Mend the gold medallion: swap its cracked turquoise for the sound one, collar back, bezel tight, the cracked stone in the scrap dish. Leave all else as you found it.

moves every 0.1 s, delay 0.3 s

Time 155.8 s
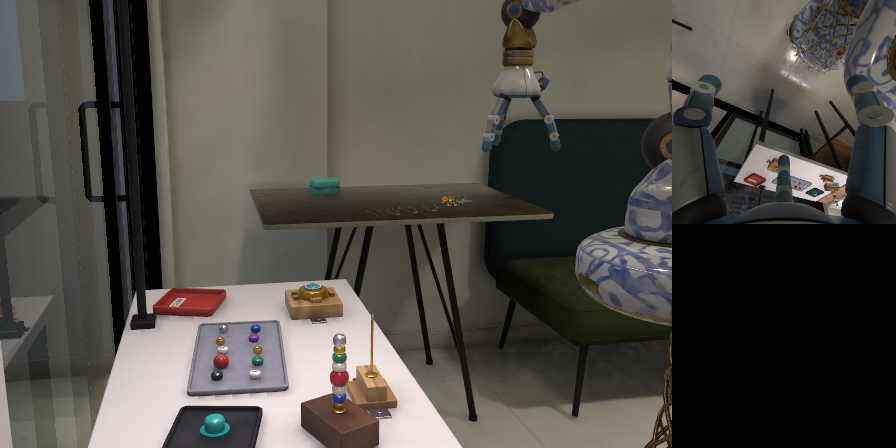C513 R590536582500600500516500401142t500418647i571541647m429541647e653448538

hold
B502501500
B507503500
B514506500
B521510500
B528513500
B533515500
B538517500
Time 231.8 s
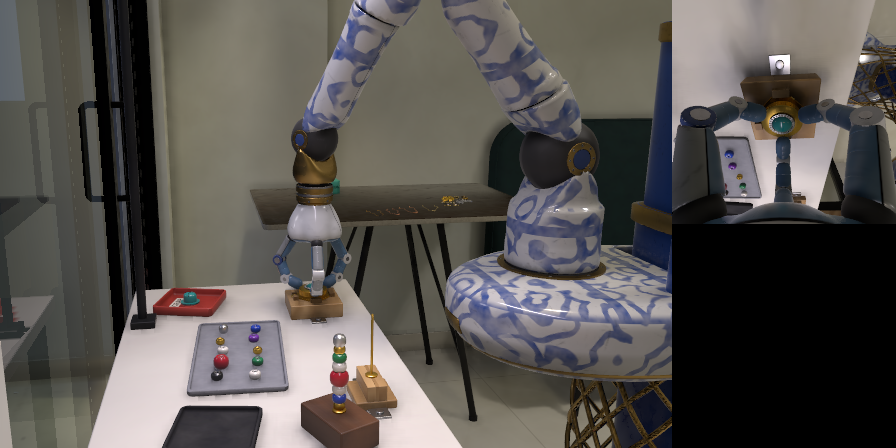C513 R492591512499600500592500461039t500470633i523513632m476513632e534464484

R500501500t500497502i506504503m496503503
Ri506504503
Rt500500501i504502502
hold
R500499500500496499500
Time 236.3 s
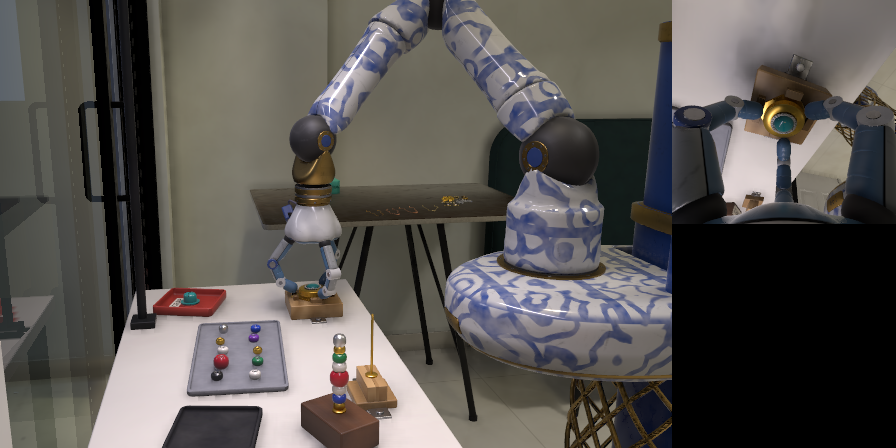C513 R492591512500600500600500502051t500466634i529517635m471516635e544473541

hold
Rt500505499i496497498m505498499
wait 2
Rt500497501m504497500
Rt500497501m501499500
Rt500504498i491495495m508495496
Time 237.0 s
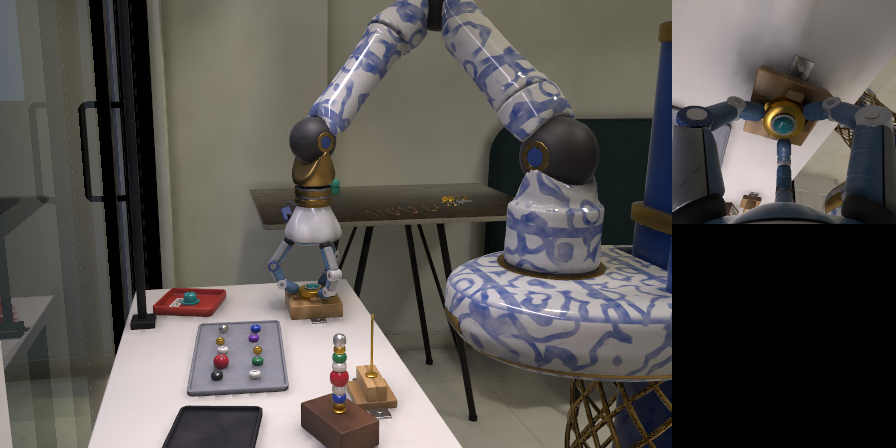C513 R492591512500600500600500502045t500470633i526515633m474515633e544474541

Rt500511495i483491490m515492491
Rt500516492i479488486m520489486
R500500500500503500500t500514493i481489488m518489488
R500500499500508500500
R500500499500516500500i482489489e499498498
R500500499500524500500
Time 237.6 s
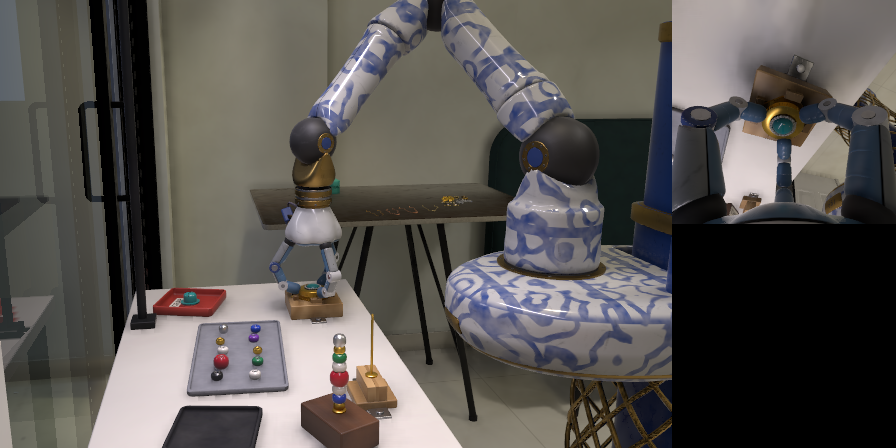C513 R492592512500600500600500501040t500471632i524513631m477514632e544474541

R500500500500534500500
R500499500500545500500
R500499500500551500500
R499499500500553501500
R499500500500553501500
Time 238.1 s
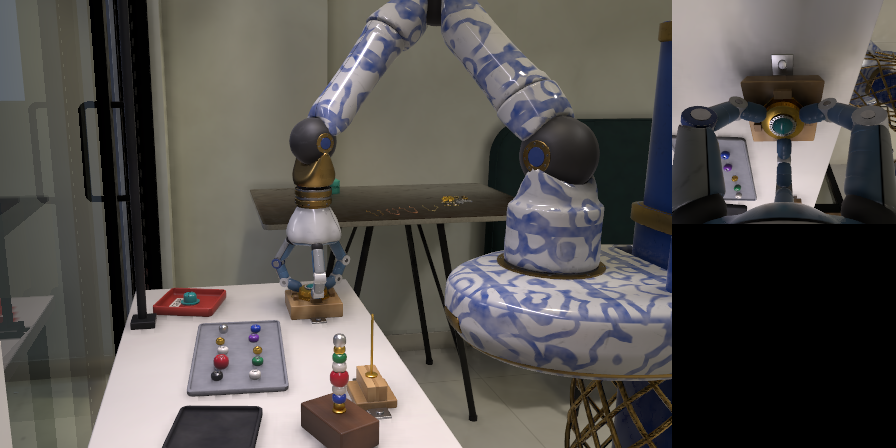C513 R492592512500600500591500458039t500471633i524513631m477513632e543471538

R500500500500553500500
R500499500500553500500
R499499500500553500500
R500499500500553500500
R500499500500553500500
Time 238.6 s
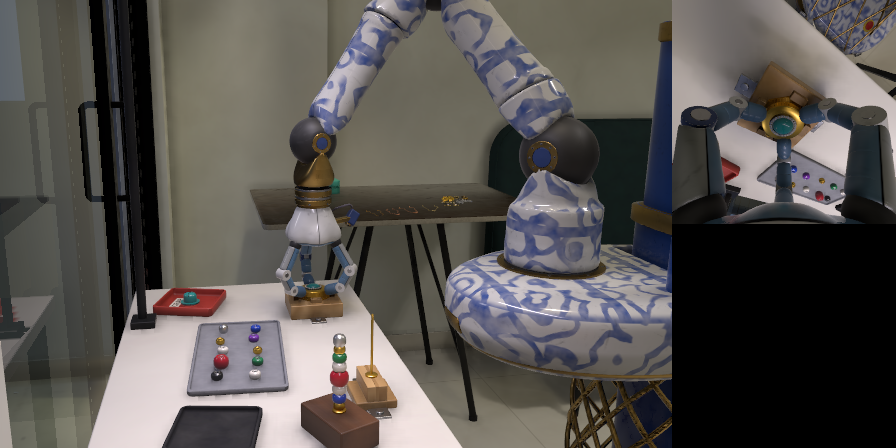C513 R492592512500600500514500401039t500471633i524513631m477513632e541466528

R500500500500553500500
R500500500500553500500
R500499500500553500500
R500499500500553500500e498498487
R500500500500553500500t500514493i483489490m517488488
